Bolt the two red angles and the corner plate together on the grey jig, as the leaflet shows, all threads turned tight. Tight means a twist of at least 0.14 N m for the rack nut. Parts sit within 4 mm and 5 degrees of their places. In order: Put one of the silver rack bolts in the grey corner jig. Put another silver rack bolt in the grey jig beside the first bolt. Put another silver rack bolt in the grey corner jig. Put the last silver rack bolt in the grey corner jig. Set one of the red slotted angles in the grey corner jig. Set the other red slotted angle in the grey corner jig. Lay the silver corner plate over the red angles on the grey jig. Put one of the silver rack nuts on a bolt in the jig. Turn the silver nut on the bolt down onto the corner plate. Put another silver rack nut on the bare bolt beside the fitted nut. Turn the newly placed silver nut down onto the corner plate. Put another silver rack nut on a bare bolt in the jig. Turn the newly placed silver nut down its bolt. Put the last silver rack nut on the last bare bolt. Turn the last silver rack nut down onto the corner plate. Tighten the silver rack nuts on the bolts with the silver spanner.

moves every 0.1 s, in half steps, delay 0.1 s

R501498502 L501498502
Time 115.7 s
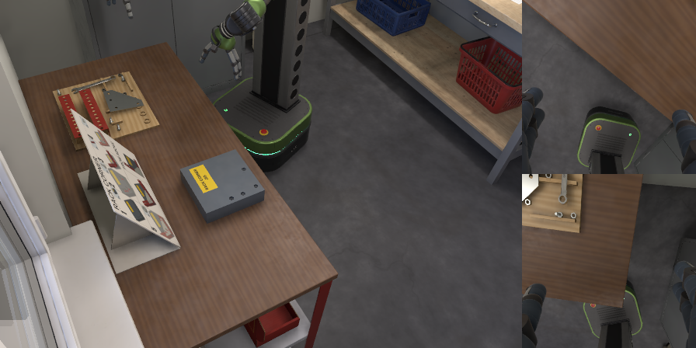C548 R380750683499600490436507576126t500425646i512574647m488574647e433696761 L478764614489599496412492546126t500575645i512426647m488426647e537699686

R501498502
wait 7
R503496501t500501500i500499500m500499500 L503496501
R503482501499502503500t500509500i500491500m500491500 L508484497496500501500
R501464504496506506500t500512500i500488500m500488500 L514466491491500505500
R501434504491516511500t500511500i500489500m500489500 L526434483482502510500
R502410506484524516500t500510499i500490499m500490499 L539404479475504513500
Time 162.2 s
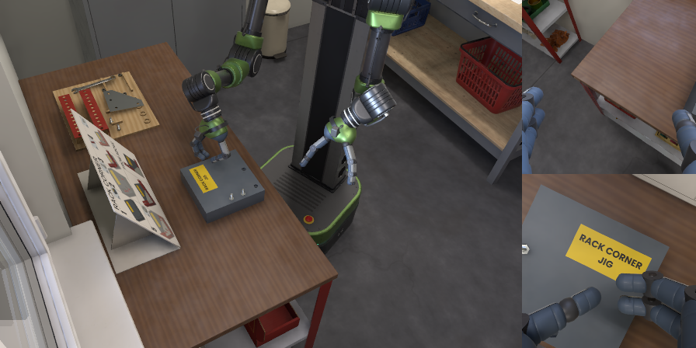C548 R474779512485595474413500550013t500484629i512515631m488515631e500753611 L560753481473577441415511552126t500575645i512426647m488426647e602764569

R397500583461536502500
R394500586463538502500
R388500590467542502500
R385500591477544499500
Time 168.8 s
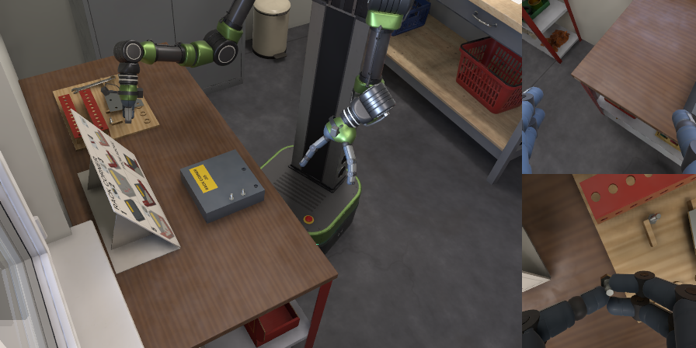C548 R404784564483599499482498598000t500491629i512509631m488505630e480753627 L560753481474577441415511552126t500575645i512426647m488426647e602764569

R601496448472462524500
R599498448472462524500
R599500448472460524500
R599500448474460523500
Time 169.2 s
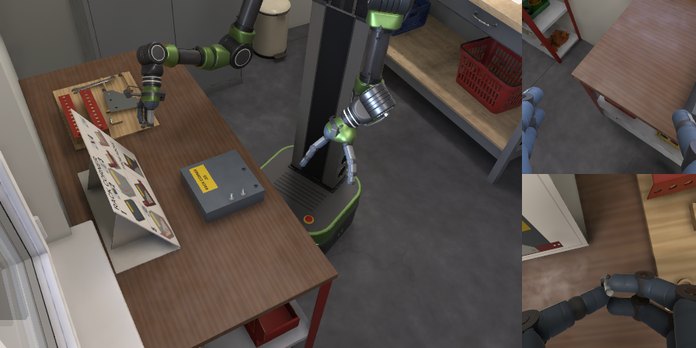C548 R419783555472594480462508592000t500491629i512509631m488505630e493759632 L560753481474577441415511552126t500575645i512426647m488426647e602764569

R600500446476458523500
R604500445478456522500
R608500439484454520500
R613500435489452518500
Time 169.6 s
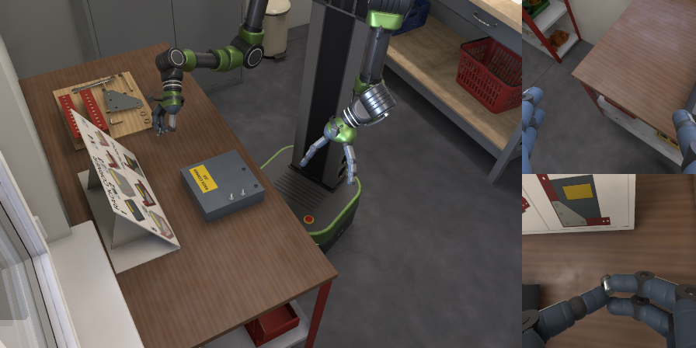C548 R434783546468587462442513580000t500491629i512509631m488505630e503762637 L560753481473577441415511552126t500575645i512426647m488426647e602764569

R617498432500450513500
R618498431509450510500
R617498432518452504500
R613498433524454503500
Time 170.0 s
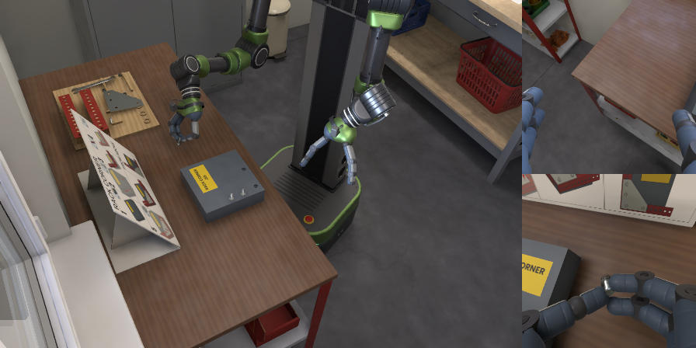C548 R449783537470583452425511565000t500491629i512509631m488505630e507763637 L560753481474577441415511552126t500575645i512426647m488426647e602764569

R607496435530456501500
R603496436534458499500
R602496439538460500500
R600496440538462500500
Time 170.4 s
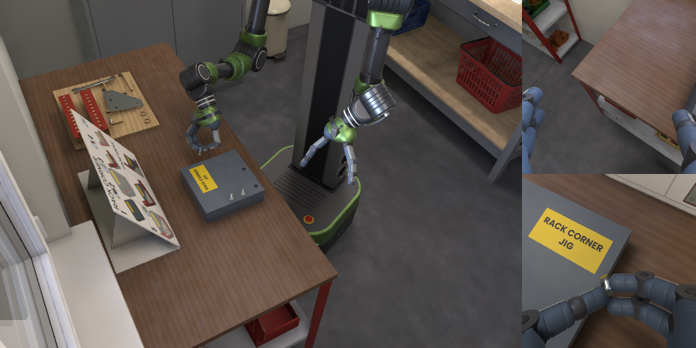C548 R466783527480588457411502546000t500491629i512509631m488505630e505761628 L560753481474577441415511552126t500575645i512426647m488426647e602764569

R602496439540464499500
R605496436540464501500
R612496431539464502500
R617498428537464505500
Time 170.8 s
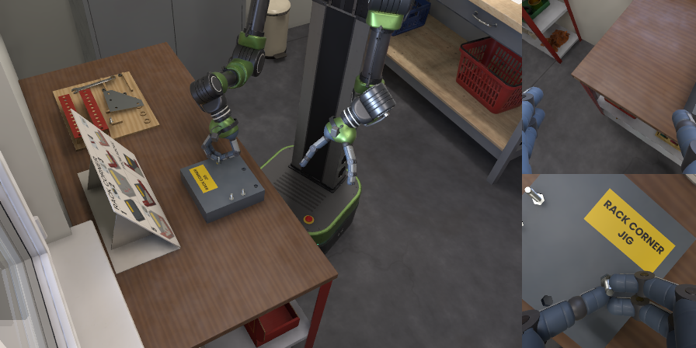C548 R484783517487596475403493525000t500491629i512509631m488505630e503755612 L560753481474577441415511552126t500575645i512426647m488426647e602764569

R623502426533466504500
R620508429528468503500
R601514443520474502500
R573518461511482503500
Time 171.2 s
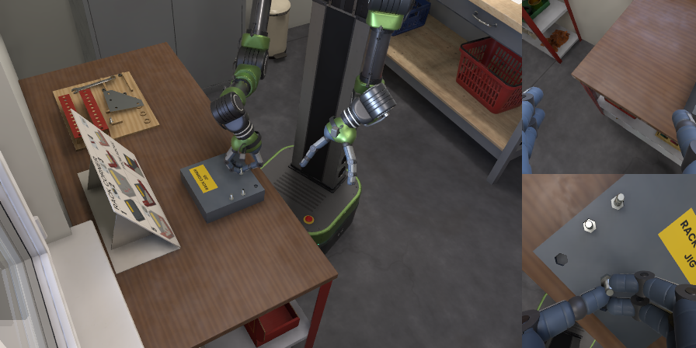C548 R502784505488599491401488505000t500491629i512509631m488505630e507745595 L560753480474577441415511552126t500575645i512426647m488426647e602764569

R544516479
hold
hold
hold
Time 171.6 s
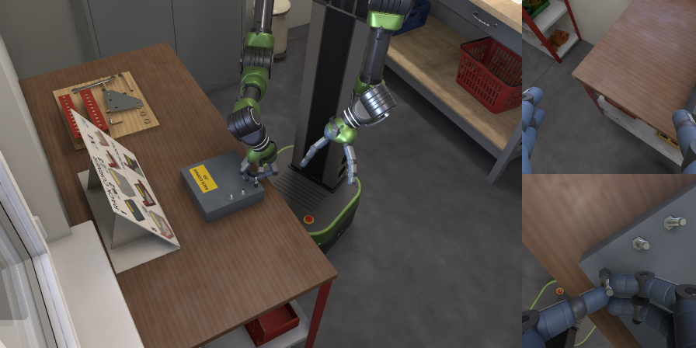C548 R511787500487599495401487497000t500491629i512509631m488505630e511739588 L560753480473577441415511552126t500575645i512426647m488426647e602764569

hold
hold
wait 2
R497498505
hold
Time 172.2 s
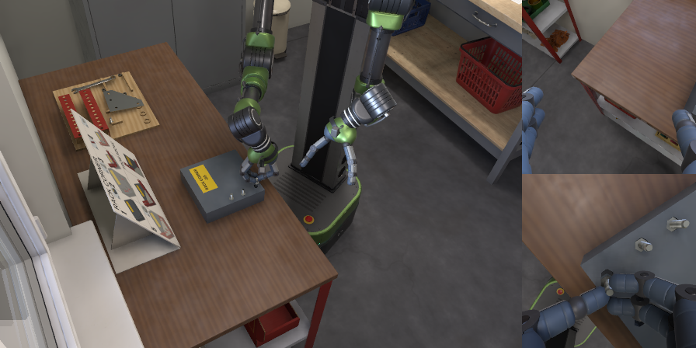C548 R511787500487599495401487497000t500491629i512509631m488505630e511739588 L560753480473577441415511552126t500575645i512426647m488426647e602764569

hold
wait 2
R499502503
R498506501497498499500
R498510501
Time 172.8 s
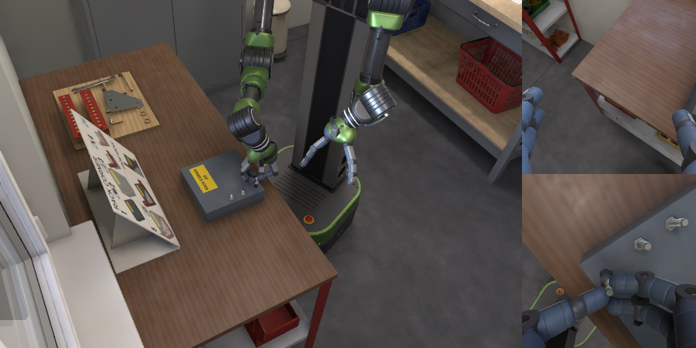C548 R511787500487599495401487497000t500491629i512509631m488505630e511739588 L560753480473577441415511552126t500575645i512426647m488426647e602764569

R498510501
R501510502498500501500
R501508502
R501508502
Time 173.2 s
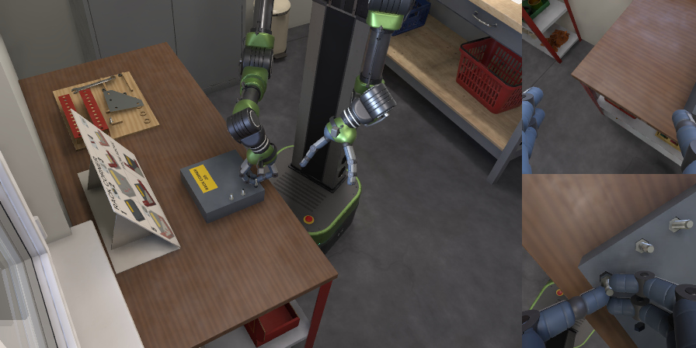C548 R511789500488599494401487496000t500491629i512509631m488505630e511740588 L560753480473577441415511552126t500575645i512426647m488426647e602764569

R501506502
R499506503
R499506503
hold
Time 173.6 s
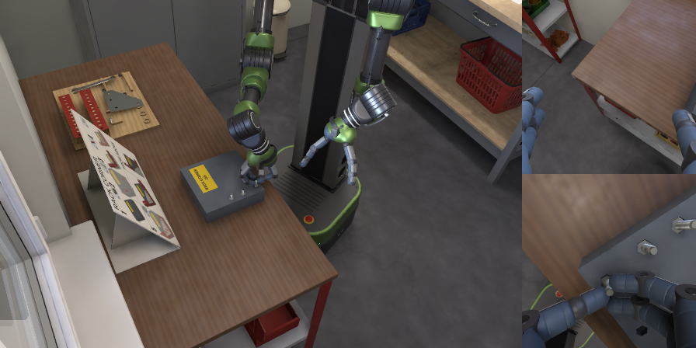C548 R511790500487599494401487496000t500491629i512509631m488505630e511740589 L560753480473577441415511552126t500575645i512426647m488426647e602764569

R499504503
hold
hold
hold
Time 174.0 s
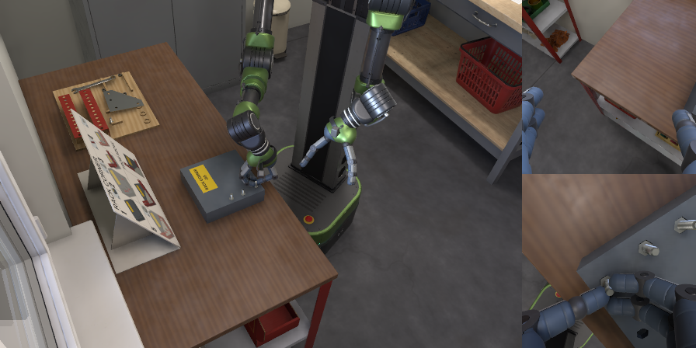C548 R511791500487599494401487496000t500491629i512509631m488505630e511740589 L560753480473577441415511552126t500575645i512426647m488426647e602764569

hold
Rt500501500i500497499
Rt500501500i500499500
Rt500499500i500501500m500502500
Rt500497500i500503500m500503500
R501500504t500496499i500504499m500505500
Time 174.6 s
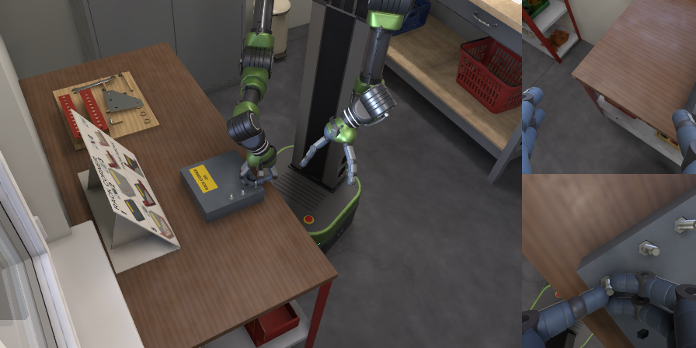C548 R511791500487599494401487496000t500491630i512510632m488505630e511740589 L560753480473577441415511552126t500575645i512426647m488426647e602764569

Rt500493499i500507499m500508500
Rt500495500i500504500m500507501
Ri500502500m500505501
hold
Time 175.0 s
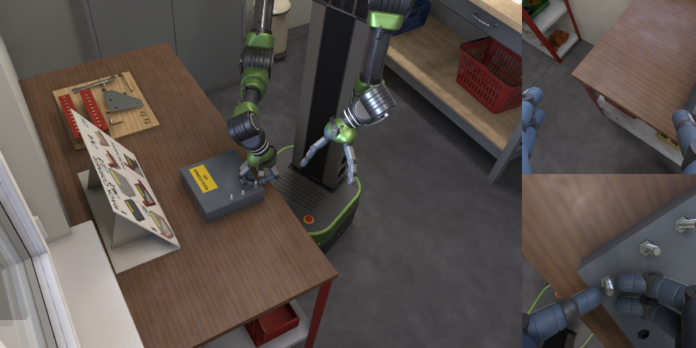C548 R511791500487599494401487496012t500484629i512515631m488513630e511740589 L560753480473577441415511552126t500575645i512426647m488426647e602764569

hold
R499494503m500501500
R499486503
R499474503
R499460503
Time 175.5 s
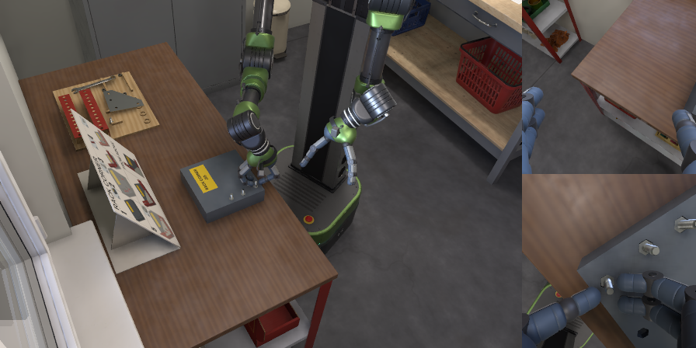C548 R511790500487599494401487496013t500484629i512515631m488515631e511740589 L560753480473577441415511552126t500575645i512426647m488426647e602764569

R501452502
R501454502
R501466502
hold
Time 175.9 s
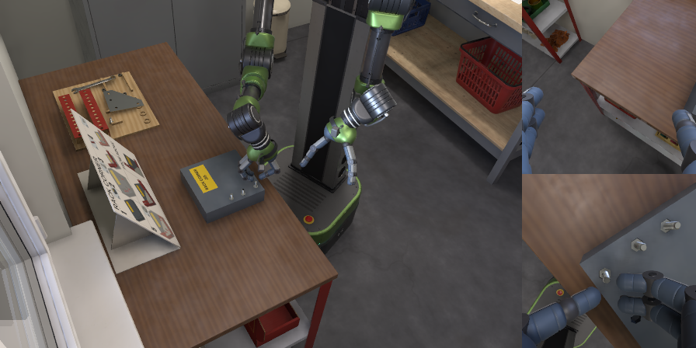C548 R511784500487599493401487496014t500484629i512515631m488515631e511740588 L560753480473577441415511552126t500575645i512426647m488426647e602764569

R499490504
hold
hold
hold
hold
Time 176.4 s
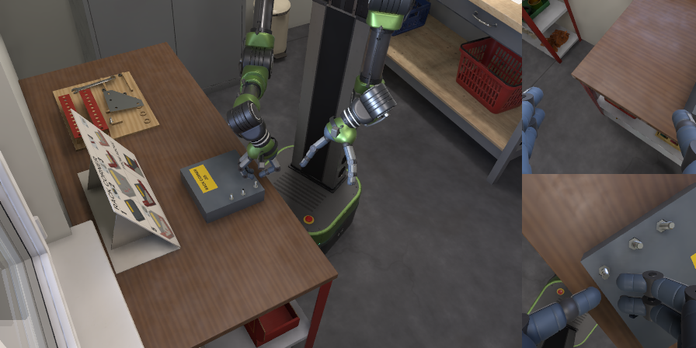C548 R511782500487599494401487496014t500484629i512515631m488515631e511739588 L560753480473577441415511552126t500575645i512426647m488426647e602764569

R490490508500502500500
R475482519497504499500
R445476537493510498500
R416478557486516496500
R392484574478522497500
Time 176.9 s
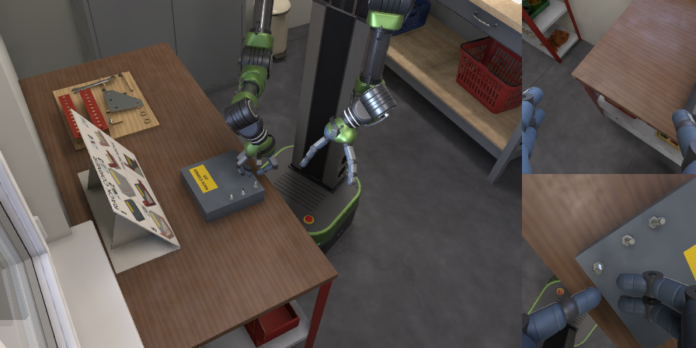C548 R508781502488599493401487498014t500484629i512515631m488515631e510741590 L560753480473577441415511552126t500575645i512426647m488426647e602764569

R380490582469526495500
R378496584463528497500
R382498583460530499500
R386500582460532501500
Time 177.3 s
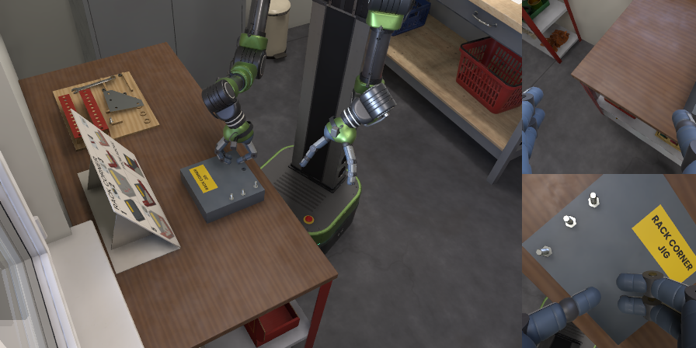C548 R491779512488597481401491512014t500484629i512515631m488515631e504750604 L560753481473577441415511552126t500575645i512426647m488426647e602764569

R389500579458532501500
R389500579461534502500
R387500579461536504500
R385500580465538503500
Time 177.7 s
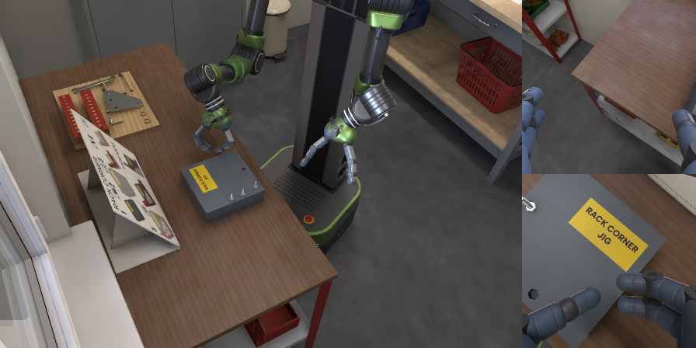C548 R474779523484591463405495529014t500484629i512515631m488515631e503758621 L560753481473577441415511552126t500575645i512426647m488426647e602764569

R382500581470542504500
R378500583475544502500
R376500583483544499500
R374500584491546497500
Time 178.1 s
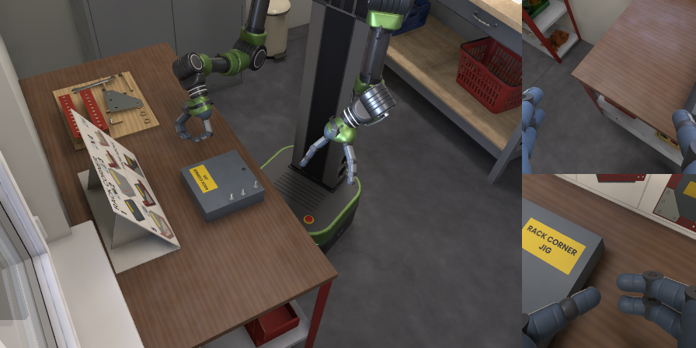C548 R455779535474584452413501549014t500484629i512515631m488515631e505762634 L560753481473577441415511552126t500575645i512426647m488426647e602764569

R373500582497546492500
R375500581506546487500
R376498579511544484500
R380496576518542479500
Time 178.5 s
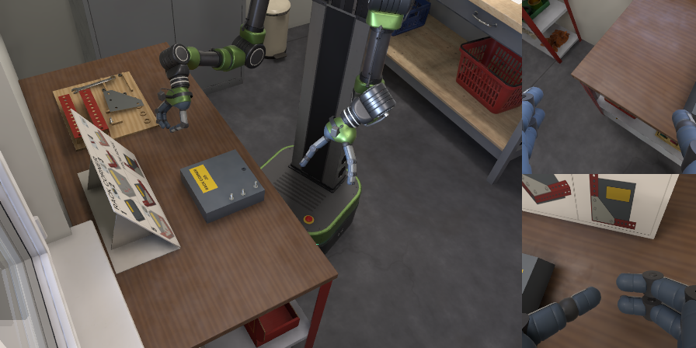C548 R436779547466583456427506568014t500484629i512515631m488515631e503762638 L560753481473577441415511552126t500575645i512426647m488426647e602764569

R385496572522540478500
R390496568525538475500
R392496567527538474500
R391496565527536472500
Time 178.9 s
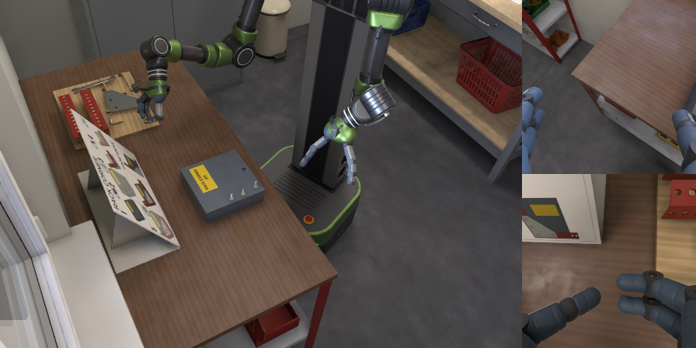C548 R418779558469591472443505582014t500484629i512515631m488515631e492759634 L560753481473577441415511552126t500575645i512426647m488426647e602764569

R390498568526536470500
R387502571526534470500
R383512572526532470500
R389530571521530474500
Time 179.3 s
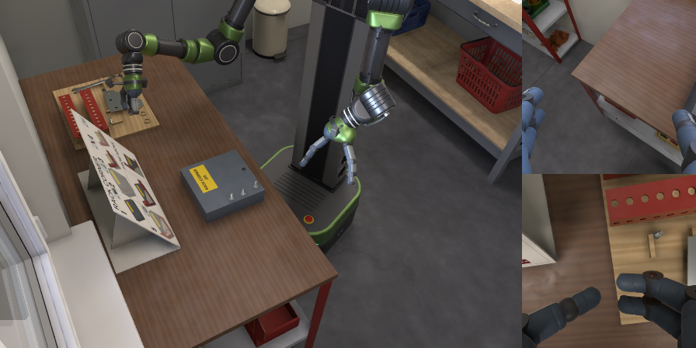C548 R401779568480597490460501592014t500484629i512515631m488515631e478752630 L560753481473577441415511552126t500575645i512426647m488426647e602764569

R399550565518528479500
R428560549510522486500
R456556532506516494500
R482538514
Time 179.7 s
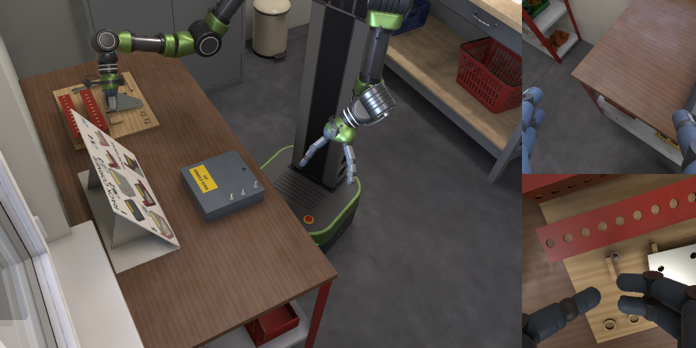C548 R385786578492600503474495597014t500484629i512515631m488515631e464743628 L560753481473577441415511552126t500575645i512426647m488426647e602764569

hold
hold
hold
hold
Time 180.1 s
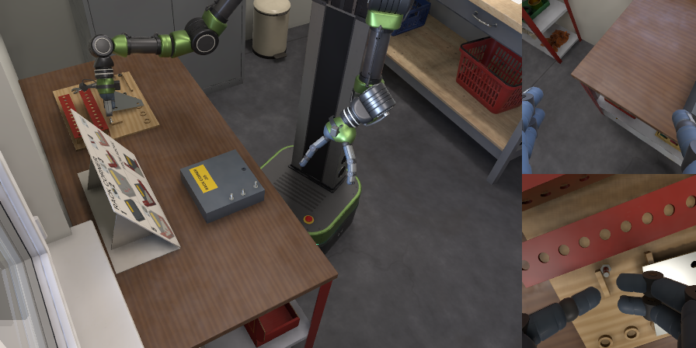C548 R383791580493600504478494597014t500484629i512515631m488515631e462742628 L560753481473577441415511552126t500575645i512426647m488426647e602764569

hold
hold
hold
R502498499
R504498499
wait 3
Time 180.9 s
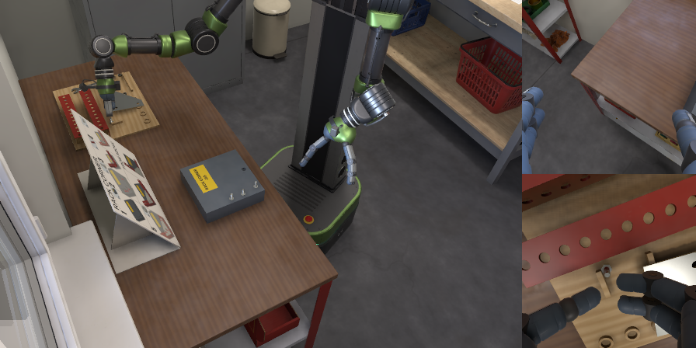C548 R383791580493600504478494597014t500484629i512515631m488515631e462742628 L560753481474577441415511552126t500575645i512426647m488426647e602764569

hold
hold
R503496503
hold
hold
R503498501
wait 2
R500498500502500499500
hold
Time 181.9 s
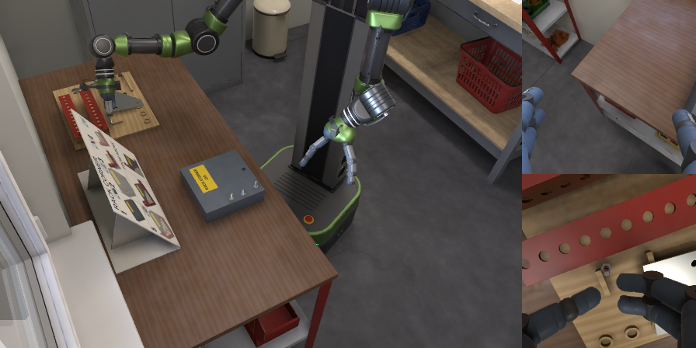C548 R383791580493600504478494597014t500484629i512515631m488515631e463742628 L560753481474577441415511552126t500575645i512426647m488426647e602764569

hold
hold
R503498501
hold
hold
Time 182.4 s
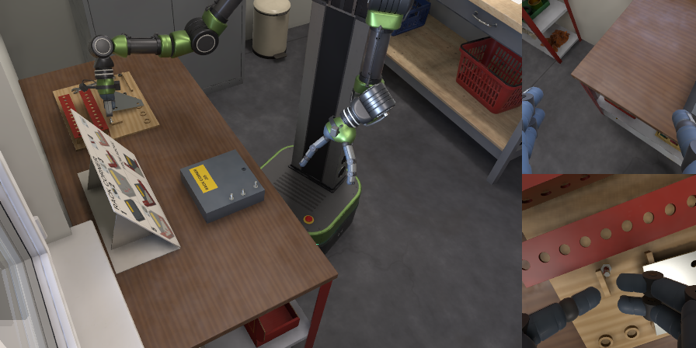C548 R383791580493600505478494597014t500484629i512515631m488515631e462742628 L560753481474577441415511552126t500575645i512426647m488426647e602764569

R503498501498500501500
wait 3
R501498502
hold
hold
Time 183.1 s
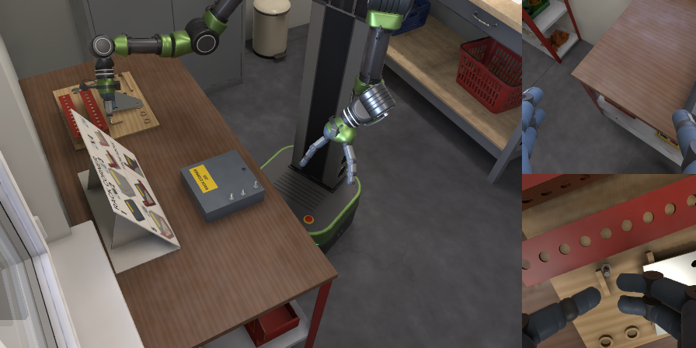C548 R383791580493600504478494597014t500484629i512515631m488515631e462742628 L560753481474577441415511552126t500575645i512426647m488426647e602764569

hold
R503498501
R503498501501500502500
hold
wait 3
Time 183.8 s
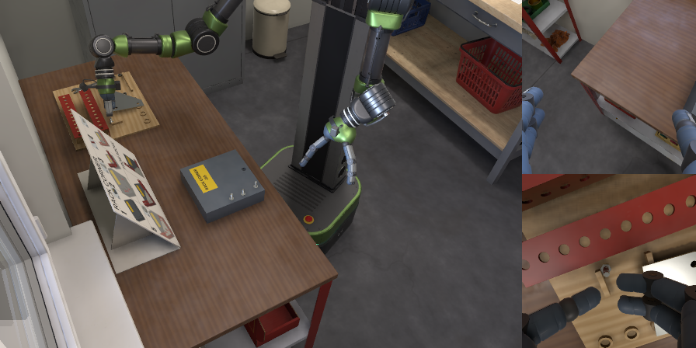C548 R383791580492600505478494597014t500484629i512515631m488515631e463742628 L560753481474577441415511552126t500575645i512426647m488426647e602764569

hold
R503498501499500498500
hold
R503498501
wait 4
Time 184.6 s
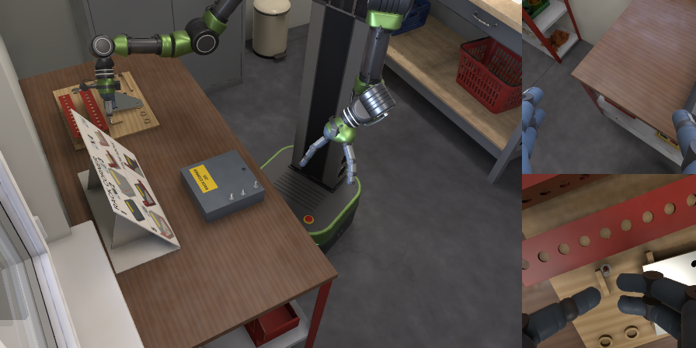C548 R383791580493600504478494597014t500484629i512515631m488515631e462742628 L560753481474577441415511552126t500575645i512426647m488426647e602764569

hold
R502498499501500502500
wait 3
R501498502
hold
